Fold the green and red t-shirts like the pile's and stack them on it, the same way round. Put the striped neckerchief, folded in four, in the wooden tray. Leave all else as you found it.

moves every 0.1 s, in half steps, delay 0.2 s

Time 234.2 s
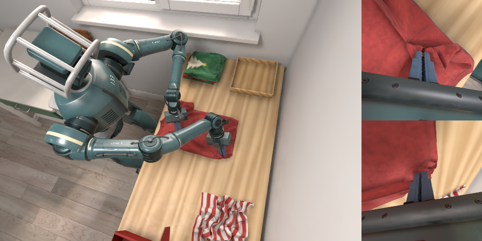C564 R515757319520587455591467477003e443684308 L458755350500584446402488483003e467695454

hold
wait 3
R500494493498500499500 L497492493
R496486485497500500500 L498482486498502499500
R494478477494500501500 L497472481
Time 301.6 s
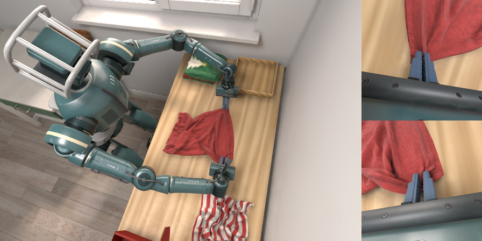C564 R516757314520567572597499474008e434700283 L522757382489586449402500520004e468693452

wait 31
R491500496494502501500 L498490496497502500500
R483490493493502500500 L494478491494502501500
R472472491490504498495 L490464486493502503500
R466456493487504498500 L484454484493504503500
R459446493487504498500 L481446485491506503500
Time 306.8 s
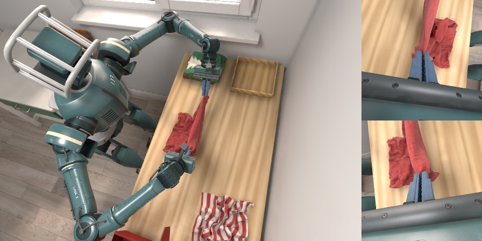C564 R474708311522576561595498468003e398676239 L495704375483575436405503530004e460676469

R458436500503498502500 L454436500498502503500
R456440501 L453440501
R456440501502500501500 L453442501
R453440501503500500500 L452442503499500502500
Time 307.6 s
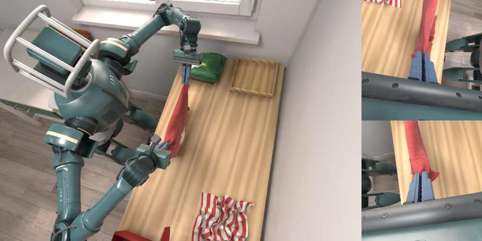C564 R455682312521574564595500469003e386667235 L475677375480573435405500530004e457669473

R447444507 L448444505
R447444509503498500500e475480497 L448446508
R449444511503498500500e477478498 L447446509497502500500e489474505
R448446512503500500500 L446446511
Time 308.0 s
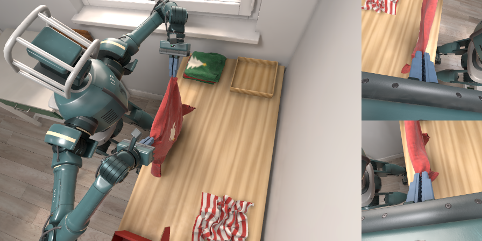C564 R443670313521573565595500469003e381664234 L464665376479572433405500530004e455665474

R446446514 L446448514
R447448517 L447450517499500502500
R447452517 L447452517
R451458517 L451458515
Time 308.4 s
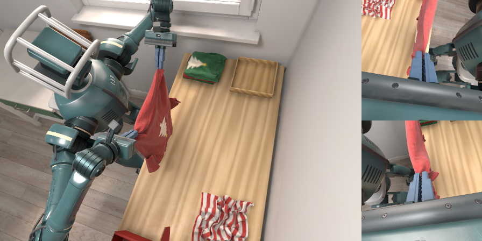C564 R432658316522572566595500469003e376659234 L453654379479571433405501531004e453660475

R458464515 L458466512
R469474510 L469474510
R479484505 L480482508
R491492503 L491492503
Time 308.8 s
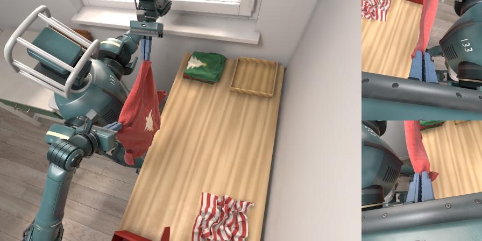C564 R422649319522572566595500469003e375655235 L442645383479571433405500530004e452657475

hold
hold
hold
hold
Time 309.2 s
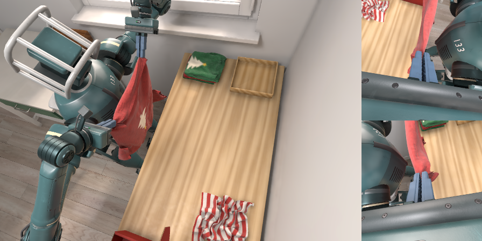C564 R419647320521572566595500469003e375654235 L440642384478571433405500531004e452656475

hold
hold
hold
hold
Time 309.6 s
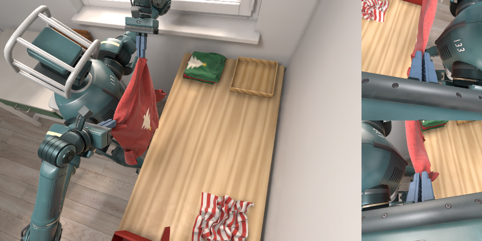C564 R419647320521572566595500469003e375654235 L440643383478571433405500531004e452656475

hold
hold
hold
hold
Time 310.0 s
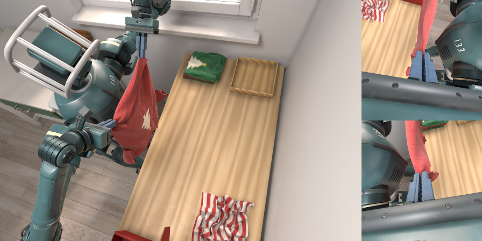C564 R419647320521572566595500469003e375654235 L440643383478571433405500531004e452656475

hold
hold
hold
hold
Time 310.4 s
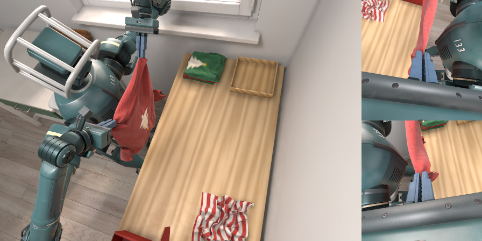C564 R419647320521572566595500469003e375654235 L440643383478571433405500531004e452656475

hold
hold
hold
hold
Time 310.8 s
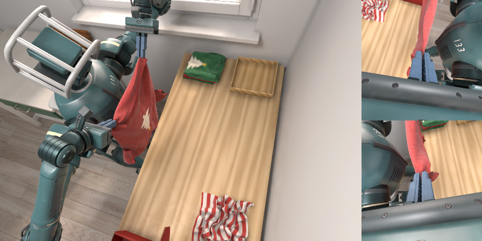C564 R419647320521572566595500469003e375654235 L440643384478571433405500531004e452656475

hold
hold
hold
hold
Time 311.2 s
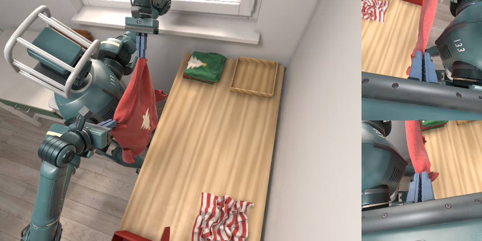C564 R419647320521572566595500469003e375654235 L440643384478571433405500531004e452656475

hold
hold
hold
hold
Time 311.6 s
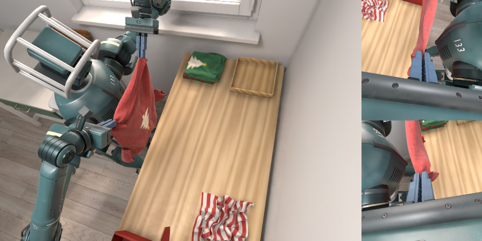C564 R419647320521572566595500469003e375654235 L440643384478571433405500531004e452656475

hold
hold
hold
hold
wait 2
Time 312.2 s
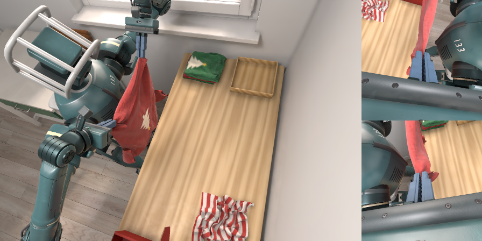C564 R419647320521572566595500469003e375654235 L440643383478571433405500531004e452656475

hold
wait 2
R503512500 L503512500
R507526497 L507526500
R513542495 L514544500
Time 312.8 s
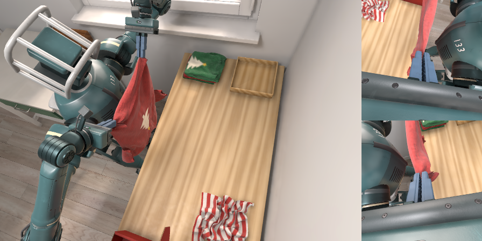C564 R419647320521572566595500469003e375654235 L440643383478571433405500531004e452656475

R519552494 L519554501
R525558493 L526560498
R530560492e482518495 L529562496
R537556489e492516497 L536560494
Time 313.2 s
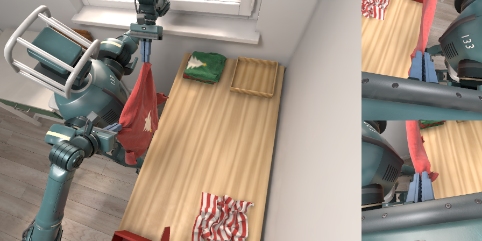C564 R422655319521572566595500469003e373659234 L442651383478570432405500531004e449660479

R541552487 L543554491
R547550484 L550550488503500500500
R553546483497500500500 L556548486
R556542486 L560546483
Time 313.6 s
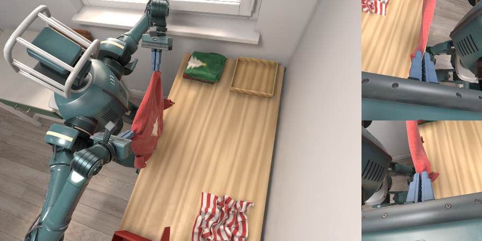C564 R429667317521572567595501469003e371663233 L450664382478570432405500531004e447665481

R559542485497500500500 L565542484501500498500e519504484
R560542483497502500500 L566542482e523506482
R561540482 L564540481502500497500e527508475
R560540483 L564542481
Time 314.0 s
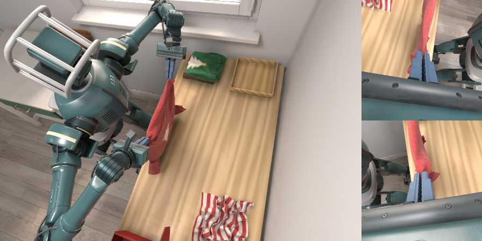C564 R441677314520573566595501470003e377666233 L463674378478571434405499531004e451668478

R560542483497500500500 L563542483
R557542484496500499500e531506507 L561544482503500500500
R555546484494502498500e527506507 L559546482503498495500
R554544482495502497500e524506507 L557546481505498493500
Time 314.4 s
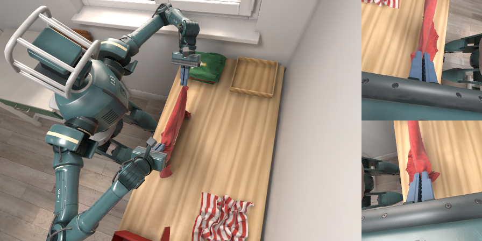C564 R454685310520573565595501469003e384669235 L476683374479572434405500531004e456670473

R554544482495502497500e530512509 L557546484505498493500
R556544483493502495500e532516510 L557548484503498495500
R554546482492502497500e531512512 L556548483502498494500
R553548483494504498500 L556550483503498492500
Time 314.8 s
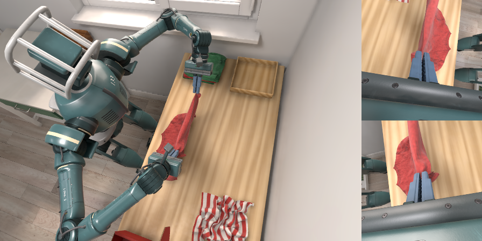C564 R466695306522575562595498469003e390671236 L489693370482575436405502530004e462673467

R553548483495504497500 L556546483503498492500
R550548484493502495500 L554548482505498493500
R550548484492502497500 L553550483505498493500
R549550485491502499500 L550554484505498493500
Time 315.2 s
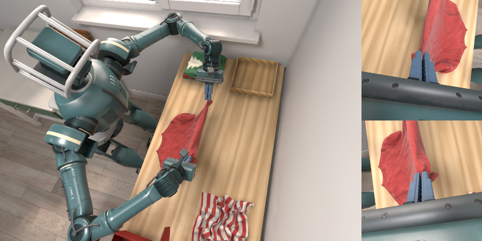C564 R477705302524578558594495467003e397674239 L501703366486577438404506529004e466676461

R547552484491502499500 L550554484506498495500
R547552484490502498500 L549554485507498493500
R546554486490502498500 L549556485507498493500
R544554486488502499500 L548558487508498491500
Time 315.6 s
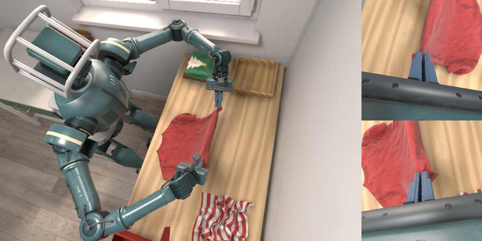C564 R488716299526581553594492467003e404677243 L512715362490580440404509528004e470679453

R542556485490502500500 L546558486510498492500
R542558485490502500500 L545560485509498494500
R541560487488502499500 L545560485507498493500
R542560488490502498500 L544560486508498491500
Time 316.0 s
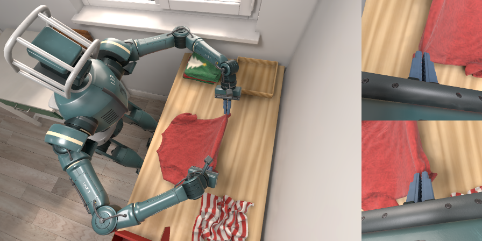C564 R498728296527584547594489467003e412681248 L522727359494584445405512527004e473683444

R541560487490502498500 L542562488508498491500
R535564488490502498500 L540564489507498493500
R531566490490502498500 L534564490507498493500
R522560493493502500500 L525558493
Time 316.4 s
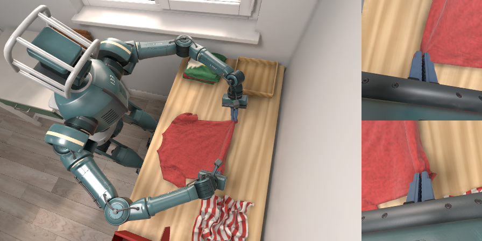C564 R507741293528587540593486467003e419685255 L531740356499587450405515527004e476687434

R513552495496502499500 L515552496504500498500
R507540497 L508538499
R504528498497500500500 L504526498501500498500
R501514498 L501512498
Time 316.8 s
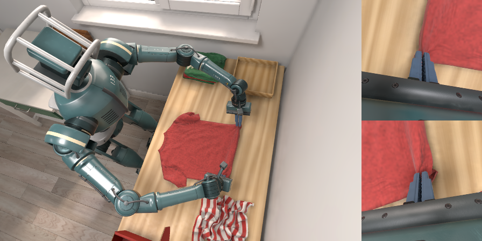C564 R512753291529589535593484466003e423690261 L536753354502589454405516527004e476692424

L500506500501500498500
hold
hold
R500494500500502497500 L500492500500498497500
